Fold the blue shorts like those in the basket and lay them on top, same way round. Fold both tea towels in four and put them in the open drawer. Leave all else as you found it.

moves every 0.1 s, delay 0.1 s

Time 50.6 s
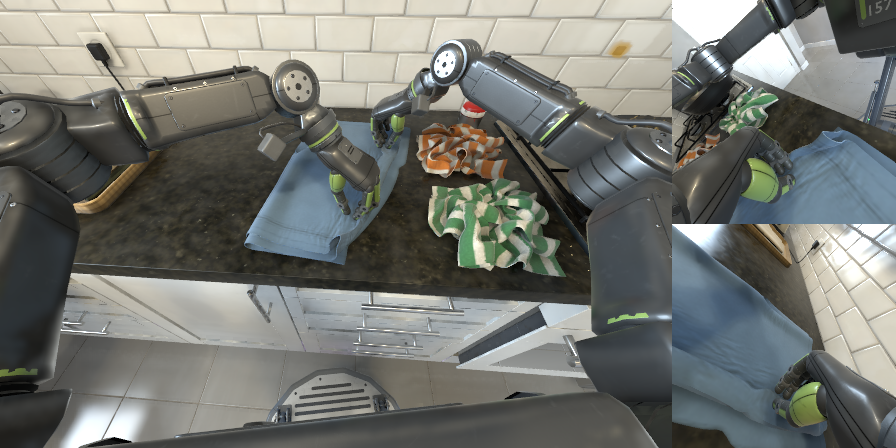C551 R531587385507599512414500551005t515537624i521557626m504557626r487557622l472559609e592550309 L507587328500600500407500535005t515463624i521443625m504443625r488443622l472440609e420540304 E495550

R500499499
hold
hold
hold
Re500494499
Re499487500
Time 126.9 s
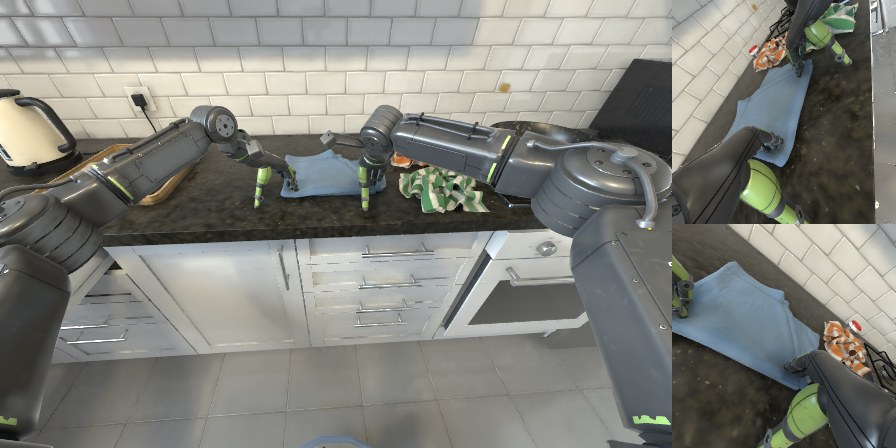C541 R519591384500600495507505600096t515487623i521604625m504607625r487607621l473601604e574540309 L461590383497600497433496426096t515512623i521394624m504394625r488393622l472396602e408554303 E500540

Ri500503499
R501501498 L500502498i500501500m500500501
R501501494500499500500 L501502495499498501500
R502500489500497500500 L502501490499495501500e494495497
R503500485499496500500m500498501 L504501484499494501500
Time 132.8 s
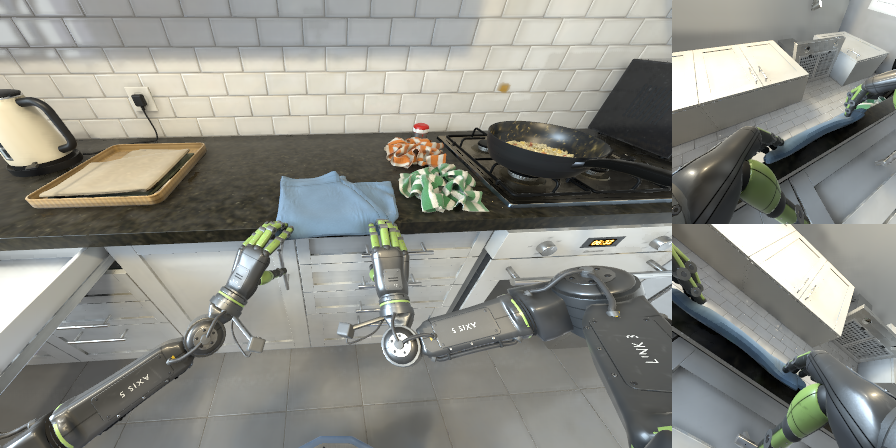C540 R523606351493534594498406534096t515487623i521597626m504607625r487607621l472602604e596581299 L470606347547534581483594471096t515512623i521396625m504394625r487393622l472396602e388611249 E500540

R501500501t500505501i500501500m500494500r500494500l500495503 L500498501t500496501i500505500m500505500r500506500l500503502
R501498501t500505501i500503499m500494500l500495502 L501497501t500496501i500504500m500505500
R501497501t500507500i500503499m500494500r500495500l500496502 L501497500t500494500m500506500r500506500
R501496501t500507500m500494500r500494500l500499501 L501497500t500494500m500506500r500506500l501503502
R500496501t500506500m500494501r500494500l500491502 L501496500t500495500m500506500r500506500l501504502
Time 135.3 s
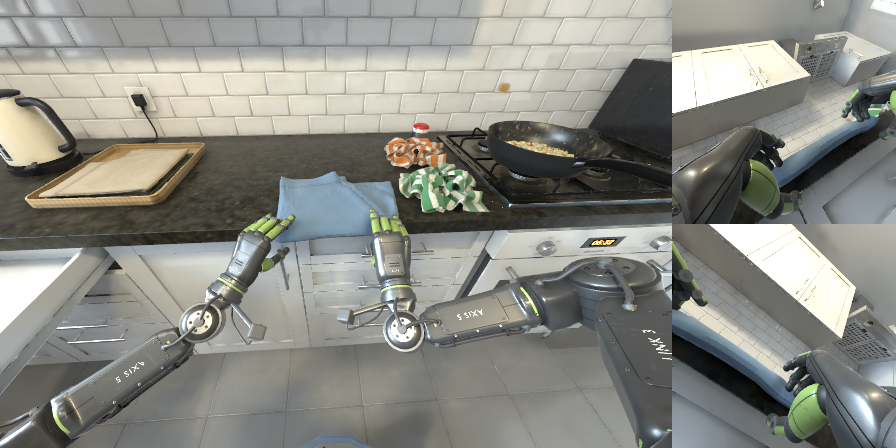C541 R523598353494534594498406534054t515516624i521600625m504569625r488565621l472590609e597576299 L472598349547534581483594470055t515486624i520400626m504430625r488429622l472410609e389610252 E500540

R501496500m500495500r500495500 L501496500m500505500r500505500
R501496501m500495500r500495500 L501496500m500505500r500505500
R500495501m500495500r500495500 L501496500m500505500r500505500
R500495500m500495500r500495500 L501496500m499505500r500506500
R500496500m500495500r500495500 L501495500m499506500r500506500
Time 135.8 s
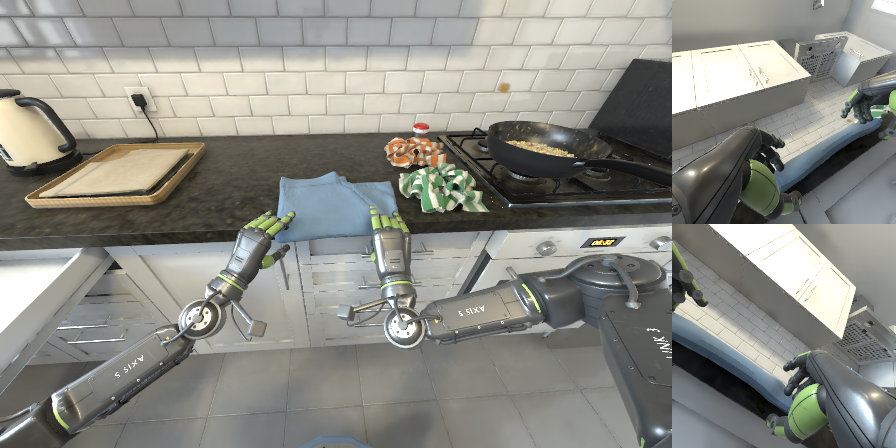C541 R523597354494535594498406534051t515515624i521600625m504562625r488558622l472590609e597575299 L472596349547534581483594470052t515486624i520400626m504438626r488436622l472410609e388610253 E500540

R500496500m500495500r500495500 L501495500m500506500r500506500
R500496501m500495500r500495500 L501496501m500506500r500506499
R501496501m500495500r500495500 L501496501m500506499r500506499
R501496500m500495500r500495500 L501496500m500506499r500506500
R500497500m500495500 Lm500506500r500505500
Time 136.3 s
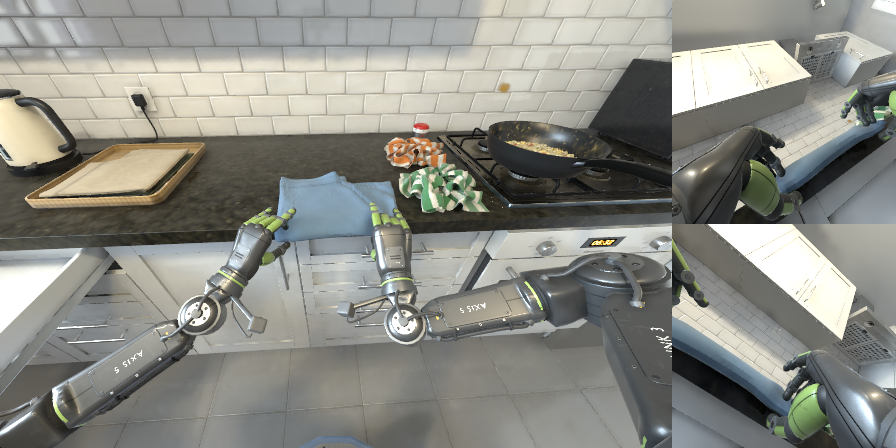C541 R523595355494535594498406534047t515515624i521600625m504553625r488549622l472590609e598574299 L472594350547534581483594470048t515487624i520400626m504447625r488446622l472410609e388609255 E500540

Rm500495500 L500498499m500505500r500505500
Rt500501500r500501500 Lt500496500i501498499m500502499r499501500
Rt500513499i500493501m501497498r500522500 Lt501481498i500505502m501504497r500481499
Rt502527495i500485502m501494496l500499500 Lt502469493i500513502m501508495l501501500
Rt503537489i500479502m501490494r500516500 Lt503465489i500517502m501511494r501486500
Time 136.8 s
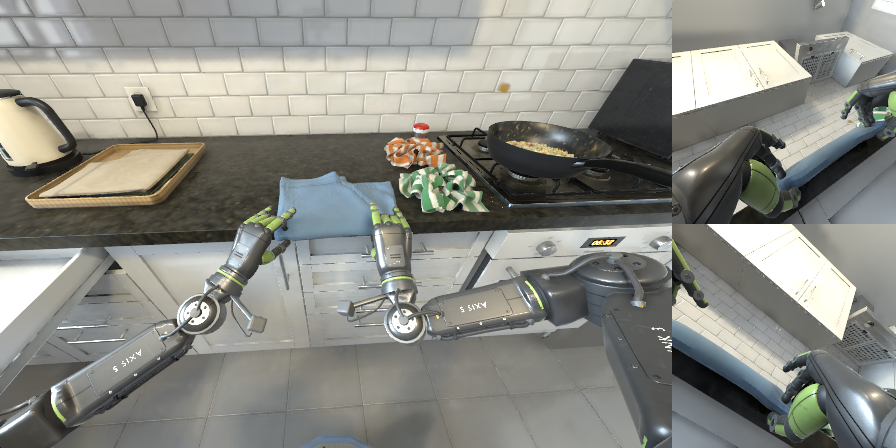C541 R523594355494534594498406534037t515521624i521596626m504550626r487559622l472590609e598574299 L472594350547534581483594470036t516478624i521404627m504450625r487439622l472410609e388608255 E500540

Rt503530489i500483500m501488494r500503500l500498501 Lt502473490i500515500m501513495r500498500l501502501
Ri500488499m501484494r500497500l500497501 Li500510499r500503500l500502501
Rt501522491i500487496m503483492r500493500l500498501 Lt500486494i500506498r500505500
Rt501521492i500490497r500489499 Lt499481493i500512496r500510500
Rr500490499 Lm501514492r500512500l500499500
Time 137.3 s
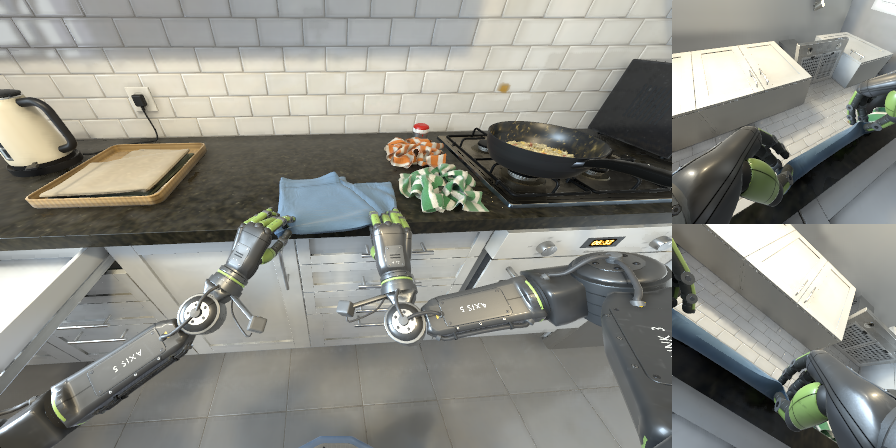C540 R522594355493534594497406534002t519544619i521569625m501553628r487565623l472587610e598574299 L472594350547534581483594471000t520452617i521424627m504449628r488434622l472413610e388608256 E500540

Rt500519491i500497499r501491499l501501499
Ri500496499 Lt498488494r500505500
hold
Rm504486493l500502499
Rt498506497i500502500m504493495r500506501l500502499 Lt496501500i500498500m500503496r499494501l500497499
Rt496478505i500514502m502516500r498523502l500508498 Lt494529508i500486501m499476501r499481502l501497499
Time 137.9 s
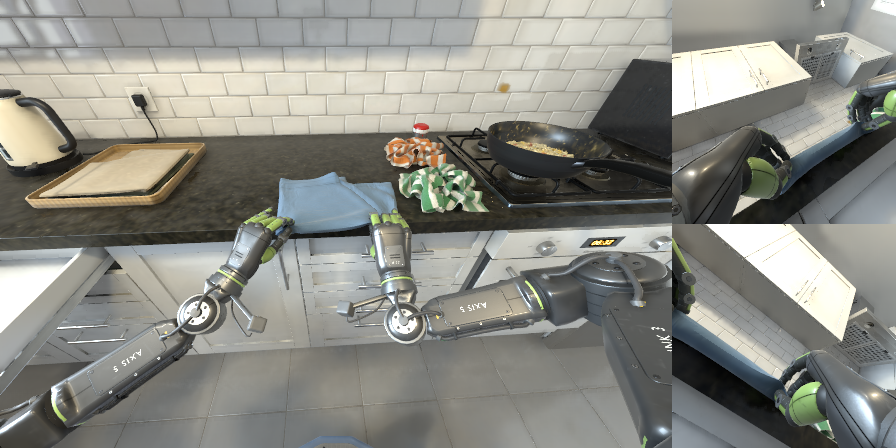C540 R522594355493534594497406534000t519547620i521569624m500554628r487556622l473584611e598574299 L472594350547534581483594471000t521447617i521430624m504448628r488445622l472412610e388608256 E500540

Rt496458505i500523501m502535498r499533500 Lt494547508i500477501m499462499r498468501l501496499
Rt496455504i500521501m501536498r500525499l501507498 Lt495549505i500480500m500461497r499469499l501496499
Rt499469500i500512499m502523497l501503499 Lt498541498m501478497l500496499
Rt500488499m502509498r501509499l500505498 Lt499517498r501491498l500496499
Rr501506499 Lt500503499i500499500r502496499l500497499
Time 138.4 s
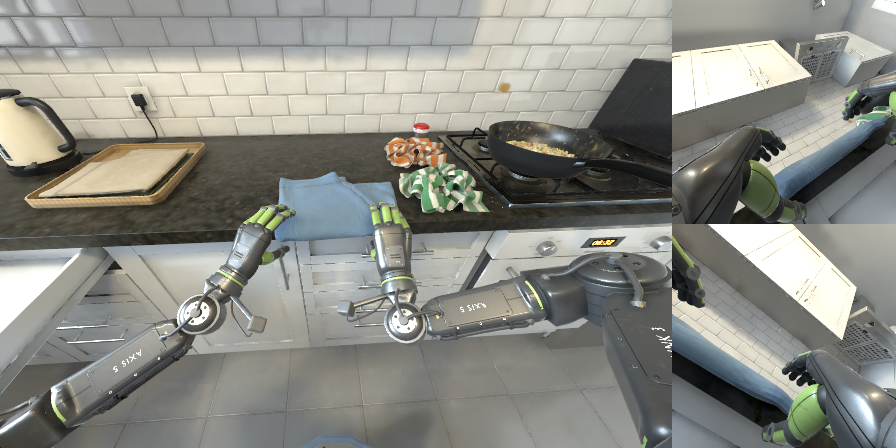C541 R523595355494535594498406535078t515500625i521594626m503593626r487589622l473592608e598574299 L472594350547534581483594470083t515504624i521406625m504406625r486408622l472407608e388608255 E500540

Lt500495501
hold
hold
R500498498499500500500 L501498499499500501500
R501497497497500500500 L501497498497500502500
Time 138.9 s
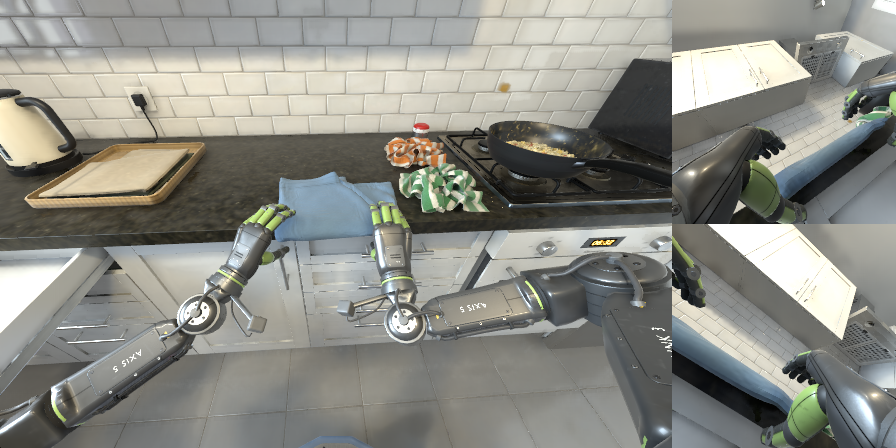C541 R523595355494535594498406535080t515499624i521594625m504594625r488595622l473594608e598574299 L472594350547535581483594470080t515501624i521406625m504406625r488406622l472405607e388608255 E500540

R501497497495500500500 L501497497496500503500
R501497497494500500500 L501497497495500503500
R501497498494500499500 L501497497495500503500
R501497498494500499500e502492500 L501497498495500503500
R500497499494500500500 L500497499494500503500
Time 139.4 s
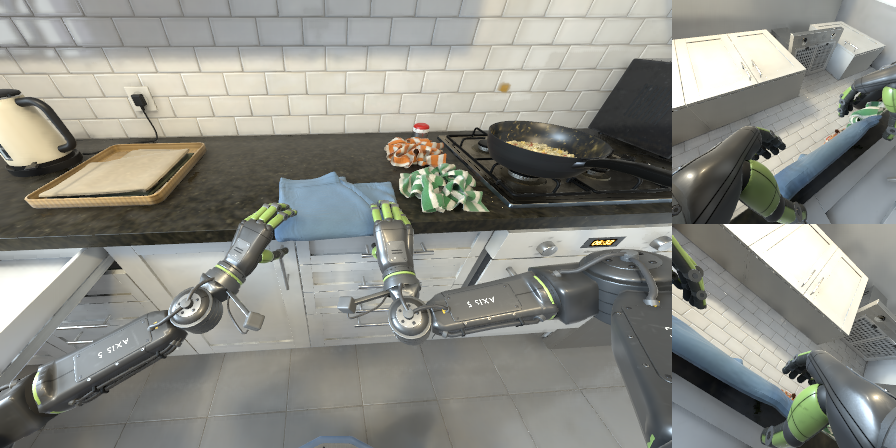C541 R523594354494545589497411545080t515499624i521594625m504594625r488595622l473594608e600571298 L473593349545545577478589461080t515501624i521406625m504406625r488406622l472405607e383599260 E500540

R500497500494500500500 L500497499494500503500
R500497500493500500500 L499496500494500504500
R501496500492500499500 L498496502494500504500
R501496501492500499500 L497496503493500504500
R501496502492500500500 L496497503493500504500
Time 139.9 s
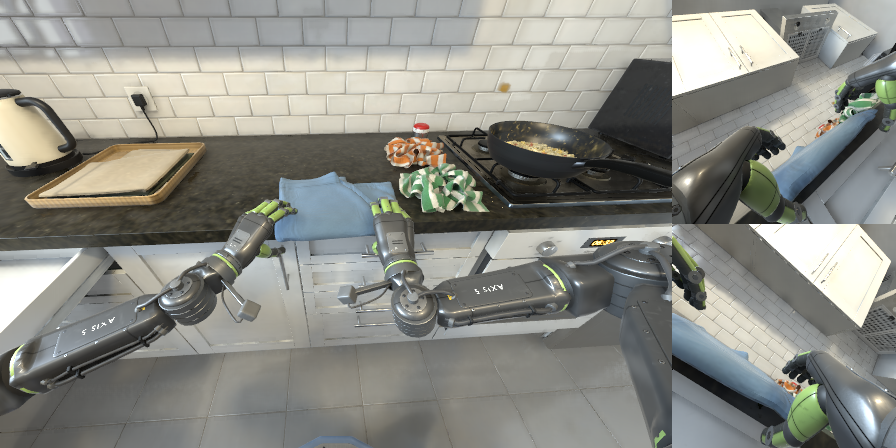C541 R523593354495556583496417556080t515499624i521594625m504594625r488595622l473594608e601568298 L472593350542556572472583452080t515501624i521406625m504406625r488406622l472405607e380591264 E500540

R501497503492500500500e502489500 L496497504493500505500
R500496503492500499500 L495496504493500505500
R500497503492500499500 L496496504493500504500
R500497502492500500500 L496497504493500504500
R501497503493500500500 L497498504493500504500
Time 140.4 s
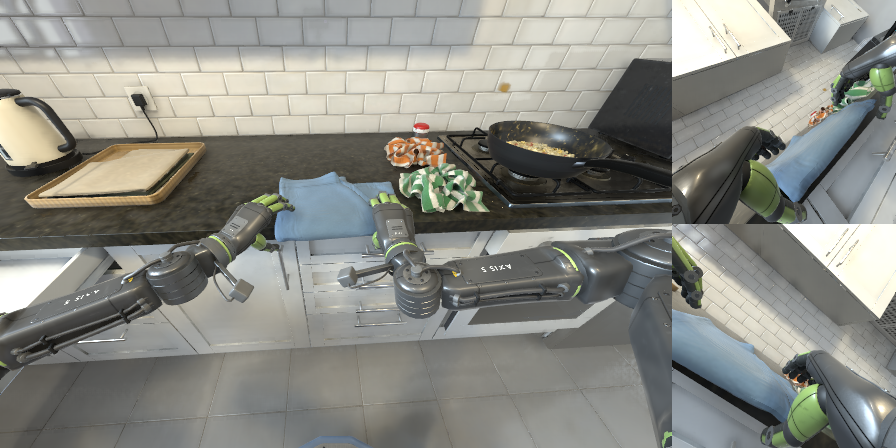C541 R523592356495569572496428569080t515499624i521594625m504594625r488595622l473594608e602562298 L469592352536569563465572440080t515501624i521406625m504406625r488406622l472405607e377578268 E500540

R501498503493500499500 L498498504494500503500
R500499502493500499500 L498499504494500503500
R500500502494500500500 L499500503494500503500
R500501502495500500500e500494501 L500501502495500503500
R500503502495500500500e499494501 L500503502496500503500e501496504
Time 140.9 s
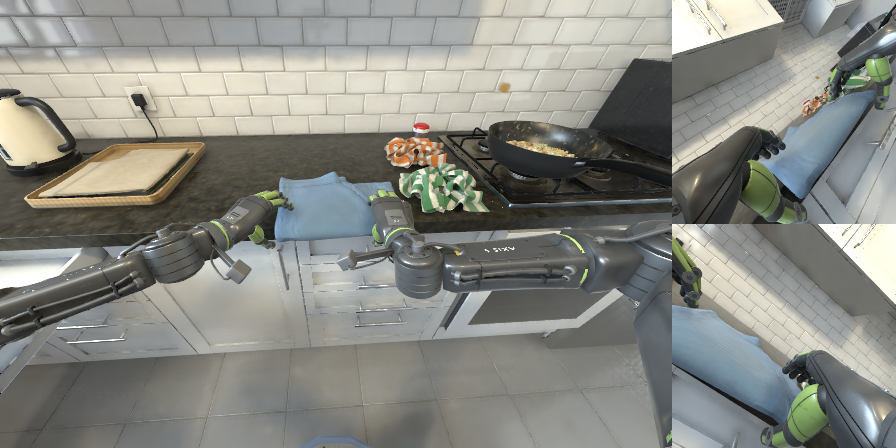C541 R523593357496577563495436577080t515499624i521594625m504594625r488595622l473594608e602559298 L467593354532577555462563433080t515501624i521406625m504406625r488406622l472405607e377573271 E500540

R499504502495499500500 L500503502496500503500
R500504502495500500500 L500504502496500503500
R501502501497500500500 L500502501
R500500500
L500499499500500500500
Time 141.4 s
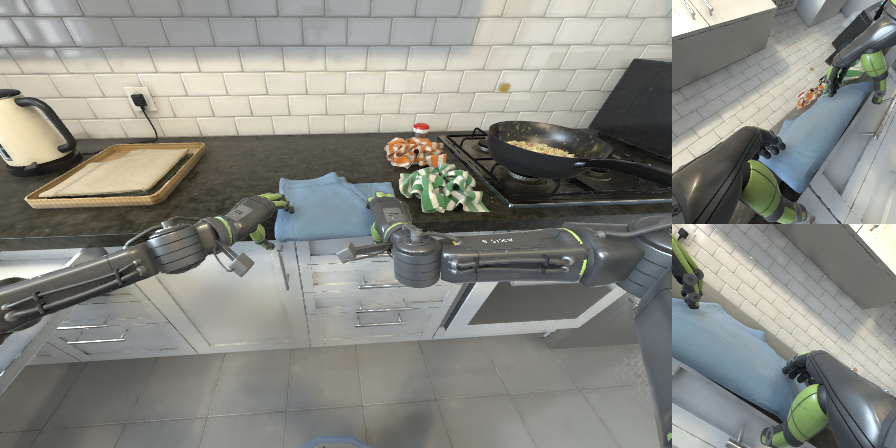C541 R523596358496582557494443582080t515499624i521594625m504594625r488595622l473594608e601558298 L467595355529582550459558429080t515501624i521406625m504406625r488406622l472405607e378571273 E500540

hold
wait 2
R501503499 L501503499e500498501
R501507499 L501506499
R501508499 L501507499
R500506499 L501507499
